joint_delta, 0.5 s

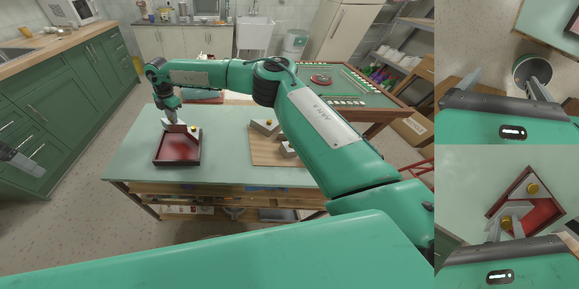R joints 97 -3 -100 60 -79 84 -73, 665 110 134, 1 1 -100, -71 -70 -1, 25. L joints 103 91 -79 128 -75 109 -140, 369 446 249, 0 0 -100, 0 -100 0, 110. Torso joints 547. Base. Camera 132 -9 554, 64 -10 -76, -15 -99 0

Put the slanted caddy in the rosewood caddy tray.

R496497498494501503497475 B500500500
